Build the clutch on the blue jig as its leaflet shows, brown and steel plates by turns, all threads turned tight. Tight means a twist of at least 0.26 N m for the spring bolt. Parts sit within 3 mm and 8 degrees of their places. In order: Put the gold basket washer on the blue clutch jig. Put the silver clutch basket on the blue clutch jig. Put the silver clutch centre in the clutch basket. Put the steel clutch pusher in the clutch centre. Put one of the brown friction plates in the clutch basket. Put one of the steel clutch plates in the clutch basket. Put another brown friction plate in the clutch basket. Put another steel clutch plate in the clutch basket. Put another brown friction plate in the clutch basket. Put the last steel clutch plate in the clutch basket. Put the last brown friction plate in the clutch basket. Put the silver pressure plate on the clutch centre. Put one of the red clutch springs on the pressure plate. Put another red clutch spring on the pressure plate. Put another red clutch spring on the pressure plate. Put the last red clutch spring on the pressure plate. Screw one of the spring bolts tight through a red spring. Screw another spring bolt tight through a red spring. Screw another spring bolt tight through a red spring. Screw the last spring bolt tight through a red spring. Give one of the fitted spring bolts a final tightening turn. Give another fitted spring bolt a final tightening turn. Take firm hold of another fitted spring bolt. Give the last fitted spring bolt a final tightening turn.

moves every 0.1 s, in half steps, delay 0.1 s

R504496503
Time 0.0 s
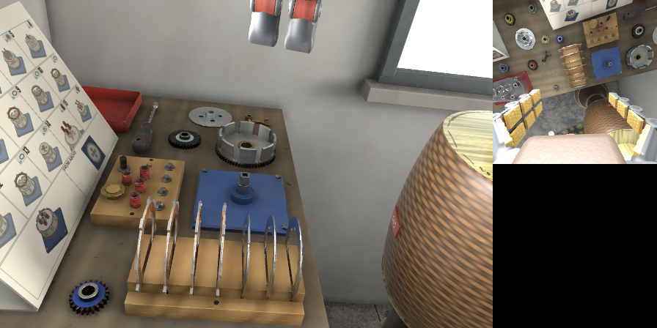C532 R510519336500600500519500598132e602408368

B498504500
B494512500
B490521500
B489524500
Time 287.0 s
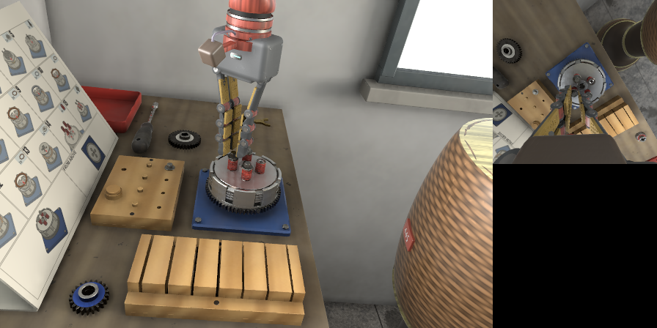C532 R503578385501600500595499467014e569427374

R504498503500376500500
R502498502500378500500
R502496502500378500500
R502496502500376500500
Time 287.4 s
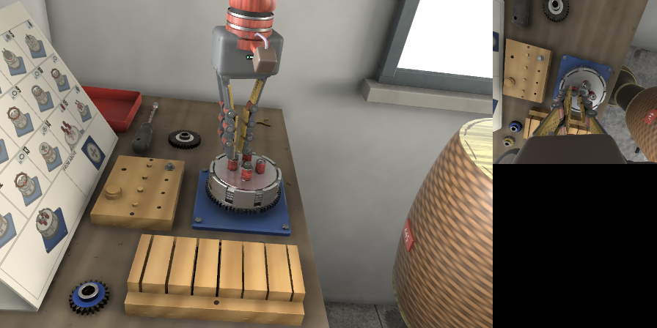C532 R503578385500600501591499542014e569427374

R502496502500376500500
R502498502500376500500
R502498502500376500500
R502498502500376500500
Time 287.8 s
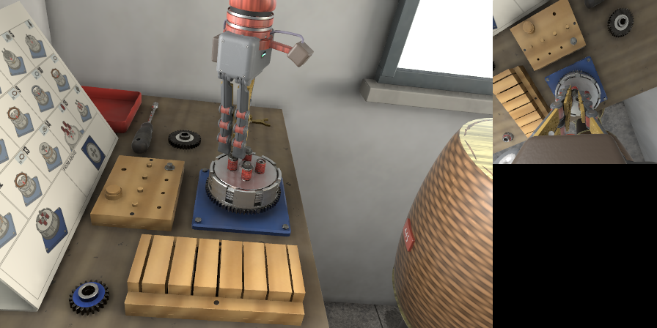C532 R502578385500600501526499597014e569427374

R502496502500378500500
R502496500500378500500
R502496500500376500500
R500498500500376500500
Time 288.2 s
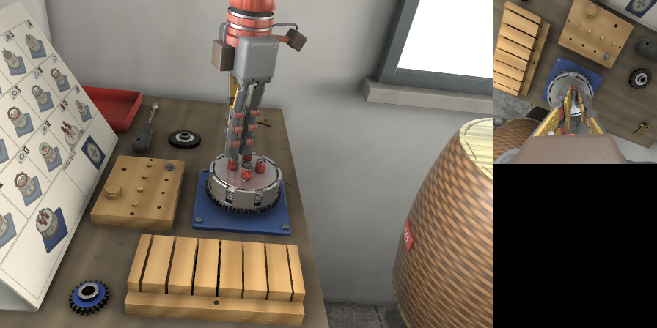C532 R502578386500600500443499582014e569427374

R500498500500376500500
R502500500500376500500
R504502501500376500500
R504504501500378500500
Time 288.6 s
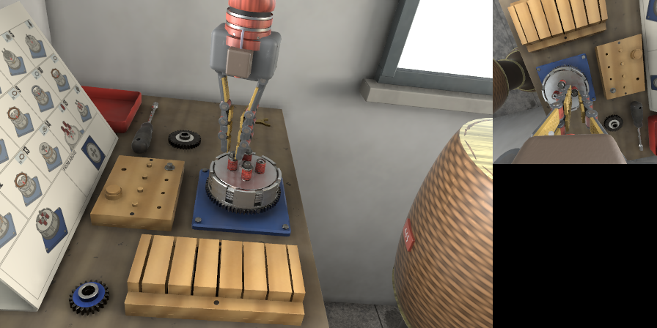C532 R502578385500600500400500509014e569427374

R502506500500378500500
R502504500500384500486
R502502500500424500500
hold
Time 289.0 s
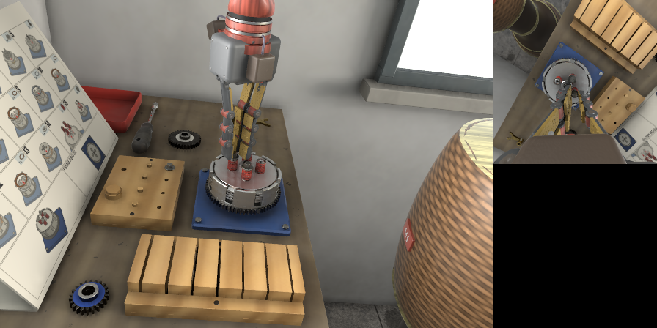C532 R502580385500600500428500431014e568428375

hold
R504496501500500502500
hold
Re485500503
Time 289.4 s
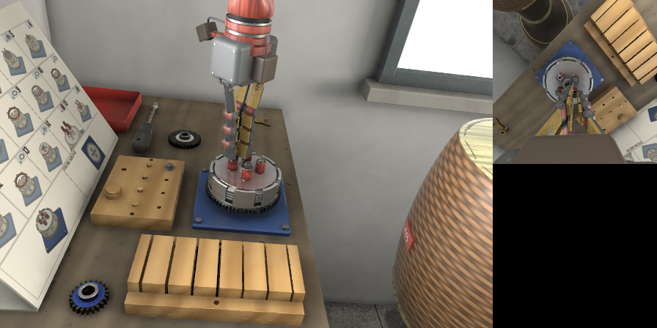C532 R502580385500600500438500422007e568428374

hold
R504496503500508500500
R502498502500548500500
R502498502498592500500
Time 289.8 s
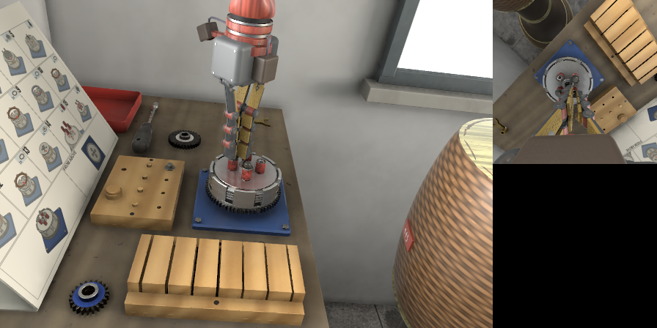C532 R502580385499600500436500423006e568427375

R502498502500618500500
R504498503500624500500
R504498503500624500500
R504498503500624500500
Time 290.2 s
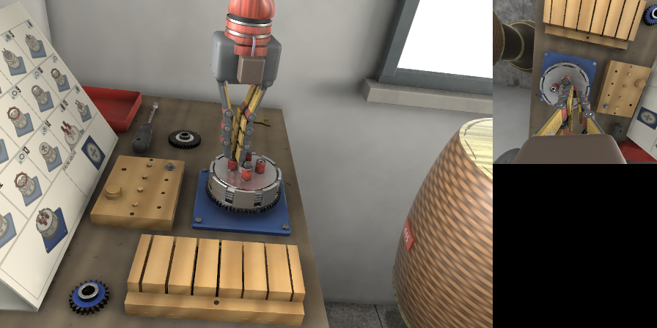C532 R502580385499600500401499486006e567428375

R504498503500622500500
R504498503500622500500
R504498503500624500500
R504498503500624500500
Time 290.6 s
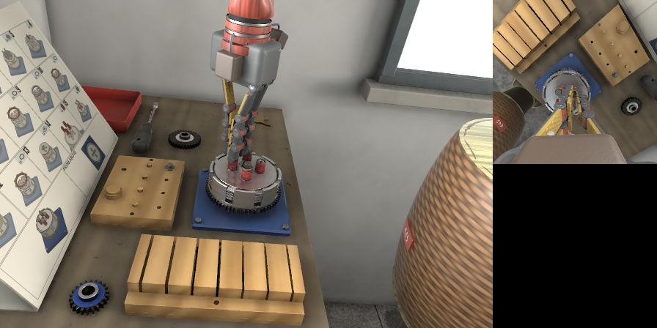C532 R502580386500600501425499566006e567428375

R506498501500624500500
R506498501500624502500
R506498501500624502500
R506498501500624500500
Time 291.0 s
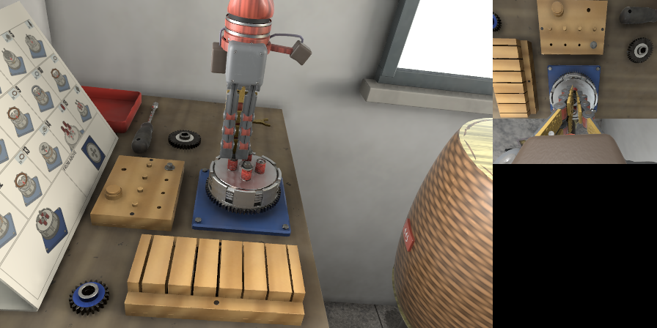C532 R502580386500600501503499600006e567428375

R504498501498624500500
R504498501500622500500
R504498501500622500500
R504498499500624500500
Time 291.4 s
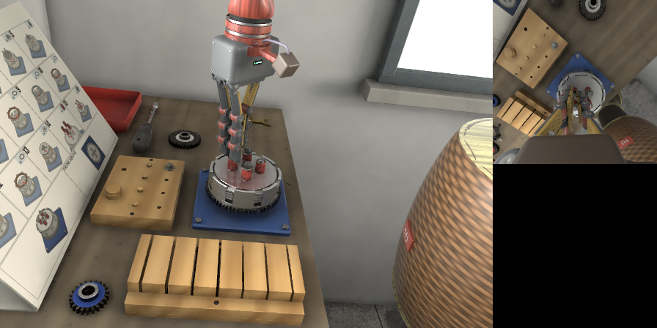C532 R503580386501600500579499562006e567428375

R504498499500624500500
R504498499500624500500
R504498501500624500500
R502498500500624500500
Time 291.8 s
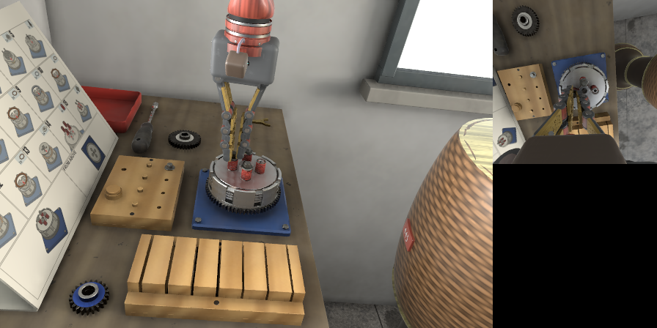C532 R503580385501600500595499469006e567428375

R502498500500624500500
R502498500500616500500
R502498500500574500500
R504498501500530500500
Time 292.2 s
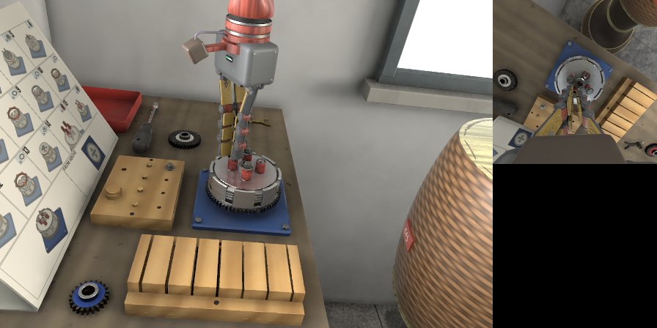C532 R502580385500600499542499409006e567428375

hold
hold
R504498501500500500510
R504498501500500500508
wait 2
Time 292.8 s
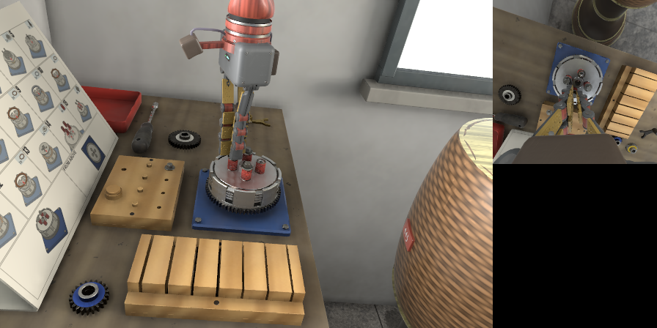C532 R502580385500600499536499407006e567428375

hold
hold
R502496502500490500500
R502492502500450500500
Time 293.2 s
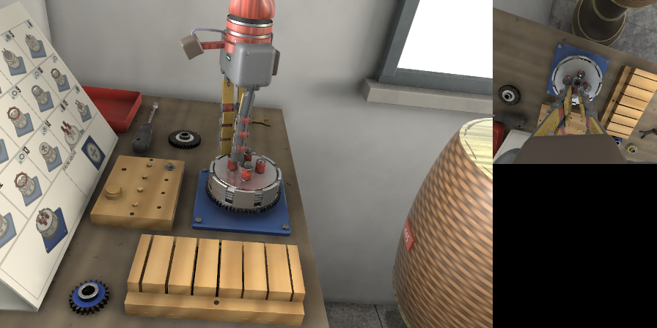C532 R503580385500600499536499407014e567428375

R502488502500406500500
R502486502500382500500
R504488503500378500500
R504490503500378500500
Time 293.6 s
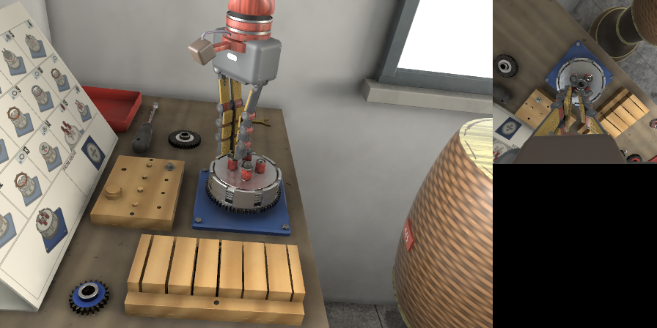C532 R503578385501600500585499448014e568427374

R504494503500376500500
R502496502498376500500
R502498502498376500500
R502498502500378500500
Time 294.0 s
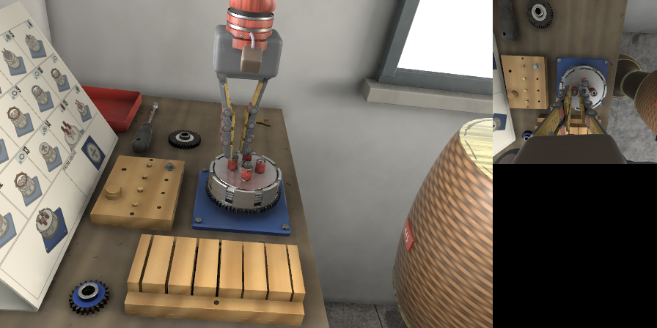C532 R503578385501600500598499521014e569427374

R502498502500376500500
R502496502500376500500
R502496502500376500500
R502496502500378500500
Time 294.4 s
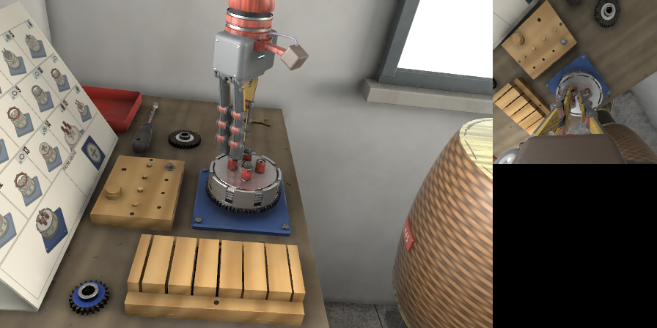C532 R503578385501600500546499589014e569427374

R502498502500378500500
R500498502500376500500
R502498500500376500500
R502496500500376500500
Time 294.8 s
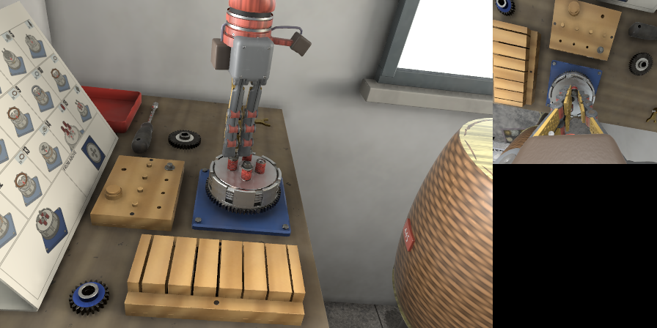C532 R502578386500600501452499588014e569427374

R502496500500376500500
R502498500500376500500
R502500500500378500500
R502502500500378500500
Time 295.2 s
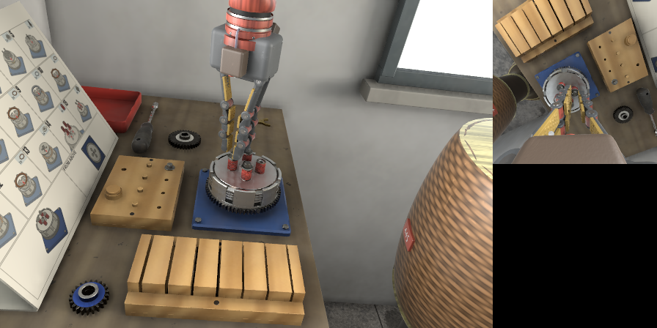C532 R502578385500600501405500530014e569427374

R502504500498376500500
R502506500498376500500
R502504500500384500486
R502500500500424502500
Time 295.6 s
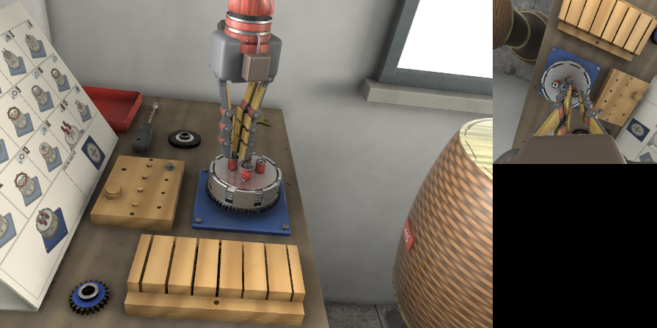C532 R502579385500600500415500447014e568428375

R504498501
hold
R504498503500500500500
hold
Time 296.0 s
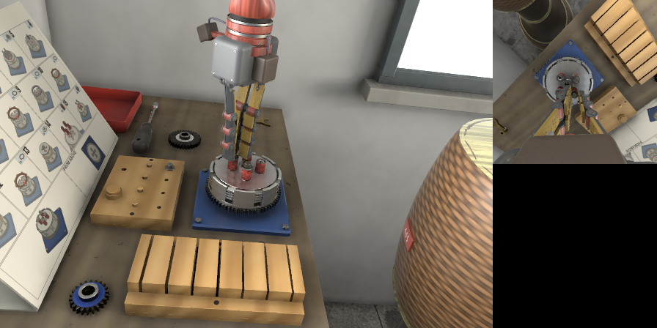C532 R502580385499600499438499422014e568428375

hold
R502496500
hold
hold
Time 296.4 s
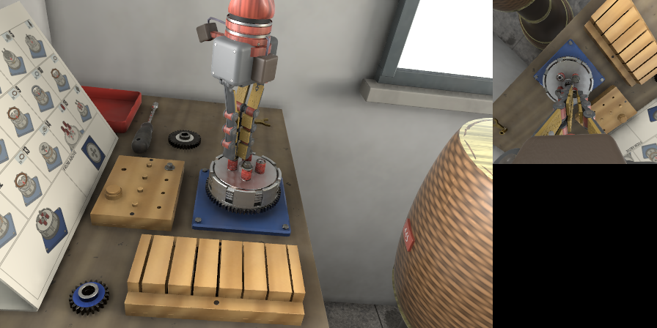C532 R502580385500600500438499422008e567428375

hold
hold
R504496501500508500500
R502496502500548500500
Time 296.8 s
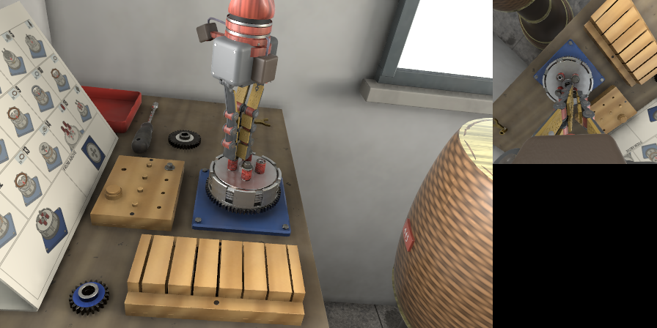C532 R502580385500600500438499422006e568428375

R502498502500592500500
R502498502500618500500
R502498502500624500500
R504498503500624500500
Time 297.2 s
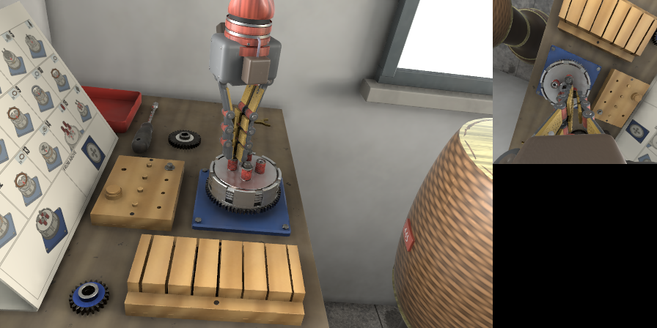C532 R502580385500600500407500464006e567428375

R504498503500624500500
R504498503500624500500
R504498503500624500500
R504498503500624500500
